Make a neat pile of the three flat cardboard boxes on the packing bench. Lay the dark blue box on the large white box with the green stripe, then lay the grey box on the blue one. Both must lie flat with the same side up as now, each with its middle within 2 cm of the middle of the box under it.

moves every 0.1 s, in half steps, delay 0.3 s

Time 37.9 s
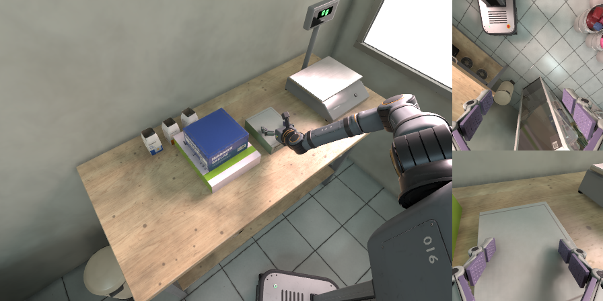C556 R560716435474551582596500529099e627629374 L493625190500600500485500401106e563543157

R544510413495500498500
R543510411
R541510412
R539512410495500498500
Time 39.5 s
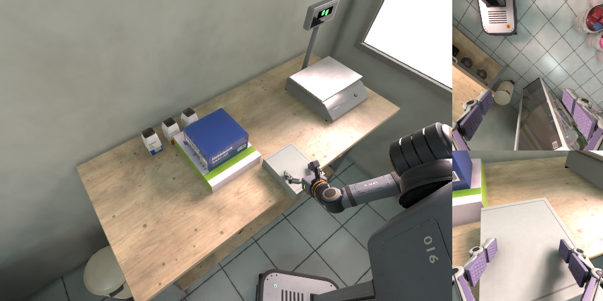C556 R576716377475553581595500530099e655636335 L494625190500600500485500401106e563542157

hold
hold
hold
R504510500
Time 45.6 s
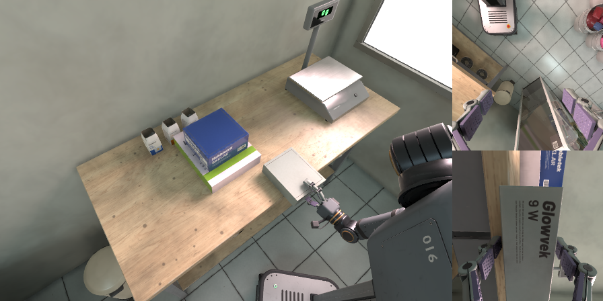C556 R583726364438500578500400500084e646650313 L493625190500600500485500401106e563543157

R501500502500500500460
R500500500500500500460
R500502500500500500490
R500502500499500498490
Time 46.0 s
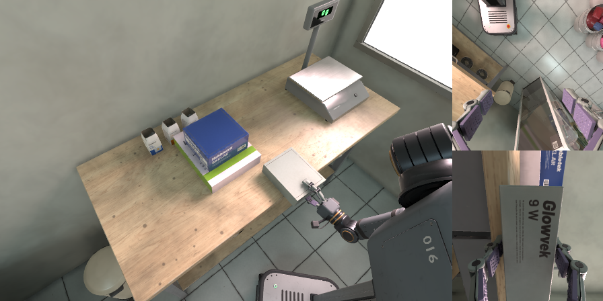C556 R583726364438500578500400500065e646650313 L493625190500600500485500401106e563543157

R500502500499500498490
hold
hold
hold
hold
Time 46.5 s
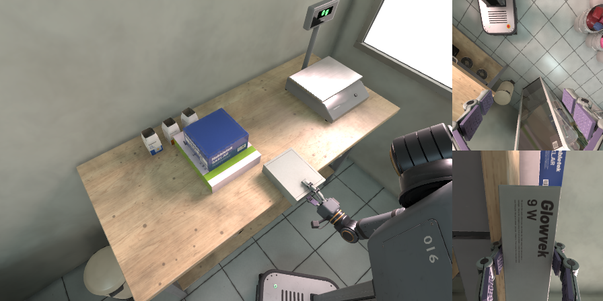C556 R583726364438500578500400500058e646650313 L494625190500600500485500401106e563543157

R497486503
R492470507
R481450505
R471434498
R459420488
R449410483501498504500
R441404480
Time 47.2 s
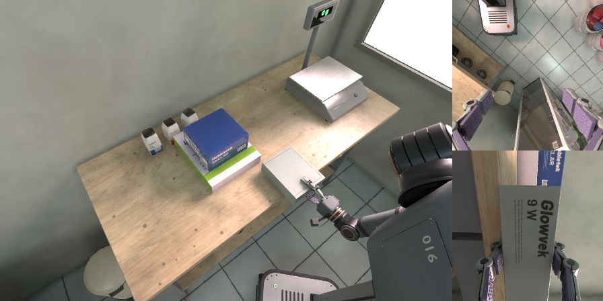C556 R581721365438502578498400501058e649648313 L493625190500600500485500401106e563543157

R438402478
R438400478503498503500
R438400478
R439400480
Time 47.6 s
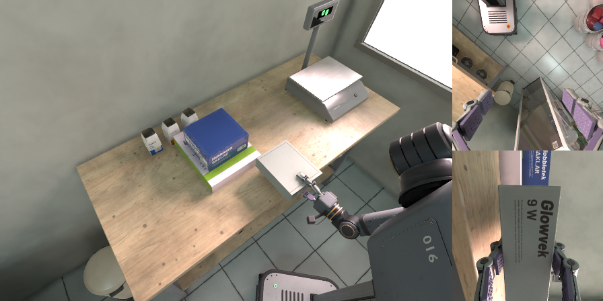C556 R573708362437502578499400502058e655641311 L493625190500600500485500401106e563543157

R439402480503498503500
R437406485
R429412493
R419428511503498501500
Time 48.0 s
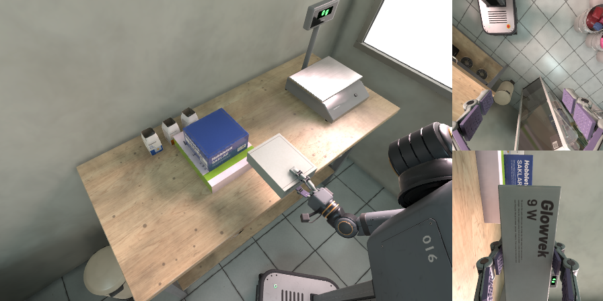C556 R563693359437502578499400501058e658637306 L493625190500600500485500401106e563543157

R411446531
R408468550503496501500
R406484561
R406494568
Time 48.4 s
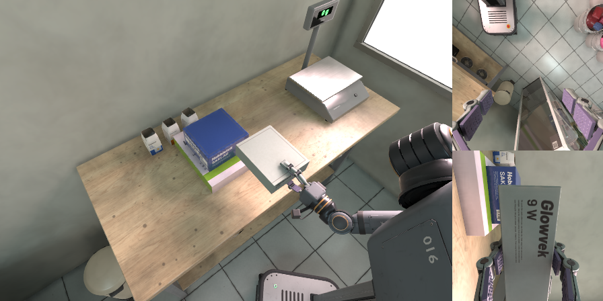C556 R551679358437501578499400501058e657637300 L493625190500600500485500401106e563543157

R408498569501498502500
R408498569
R410496566
R413496565503498501500
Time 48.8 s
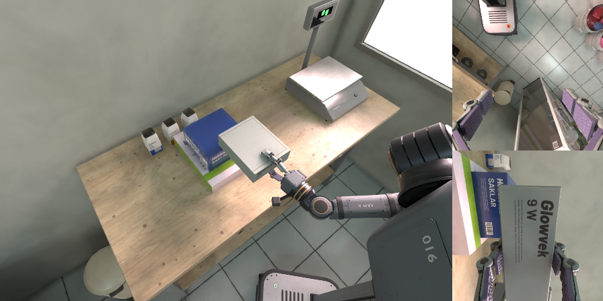C556 R536677367436501576499400500058e650647315 L493625191500600500485500401106e563543156

R422498559
R437498549
R454498537
R474496523
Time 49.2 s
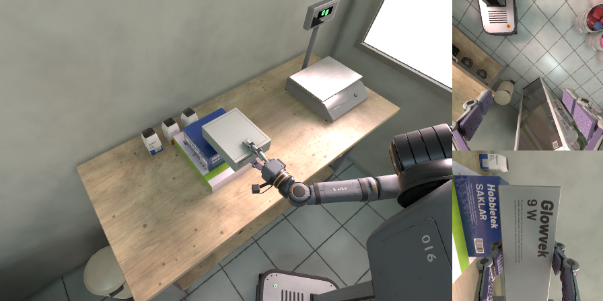C556 R521677377435501576499400500058e638654331 L493625190500600500485500401106e563543156

R489496511
hold
R503496501501500502500
hold
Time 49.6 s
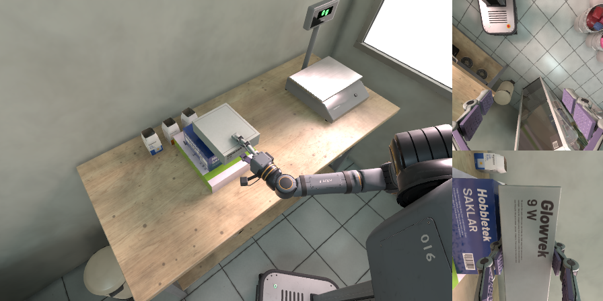C556 R513677383434501575499400500058e630657338 L493625191500600500485500401106e563543156

hold
R495512508
R489524517
R488534519
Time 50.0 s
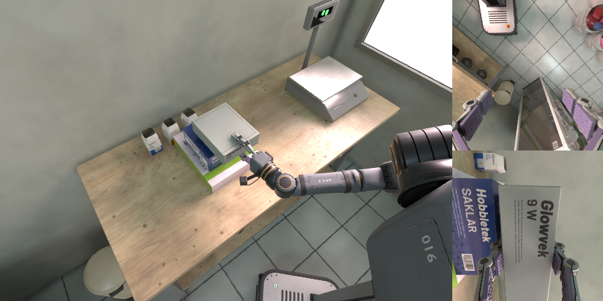C556 R513677383434501575499400500058e630657338 L493625190500600500485500401106e563543156

R491534516
R497530508
R501524502500500500518
R502516499
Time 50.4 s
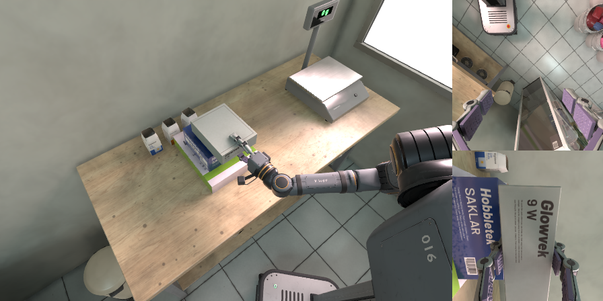C556 R511681386434500575500400500058e627658338 L493625191500600500485500401106e563543156

hold
hold
R504500499500500500530
R507500495
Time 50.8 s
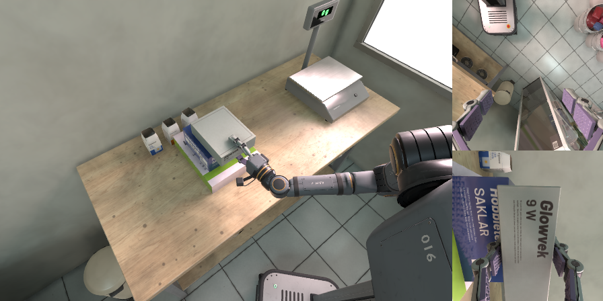C556 R511685386434500575500400500071e626660337 L493625190500600500485500401106e563543156

R514498486
R527498470
R537498456
R541498450
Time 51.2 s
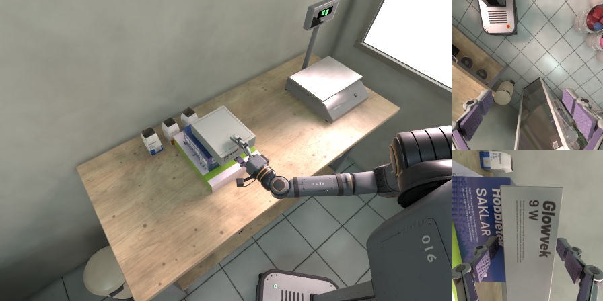C556 R511685386434500575500400500097e625660336 L493625190500600500485500401106e563543156

R536498454
R525498469
hold
hold
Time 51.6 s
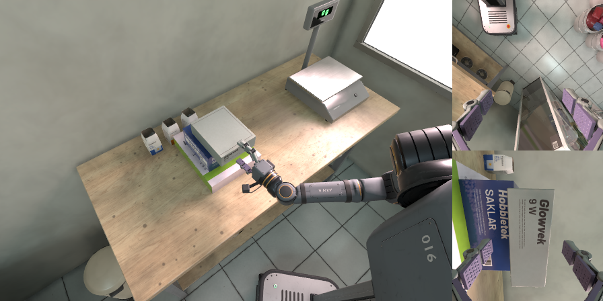C556 R516685380434501576500400500106e630659331 L493625190500600500485500401106e563543156

hold
hold
hold
hold
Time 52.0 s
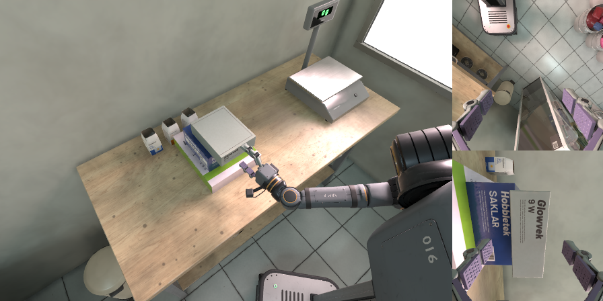C556 R518685377434500575500400500106e632659327 L493625190500600500485500401106e563543156

hold
R504496499
hold
hold
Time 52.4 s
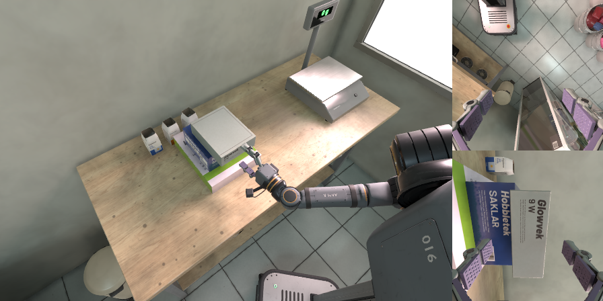C556 R518685377434500575500400500106e632659327 L493625190500600500485500401106e563543156

hold
R499478496500494500500
R497456493500488500500
R494432489501482502500
R492422490501480502500
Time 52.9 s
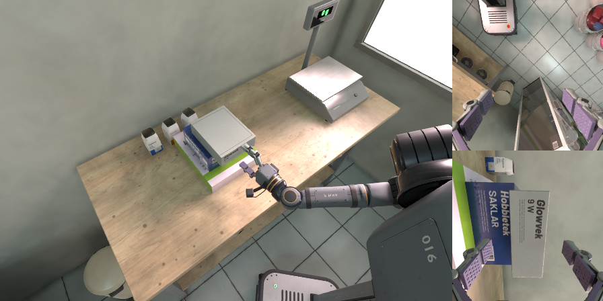C556 R518685376434500575500400500106e633659327 L493625190500600500485500401106e563543156

R487434499501484502500
R482454509
R477478524
R474490533
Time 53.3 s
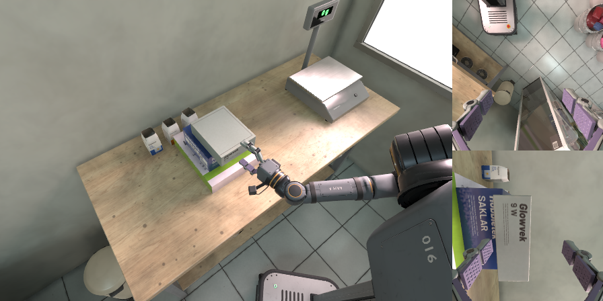C556 R517677375429500570500400500106e636655334 L493625190500600500485500401106e563543156

R469496544
R465498549
R464498552
R467498549
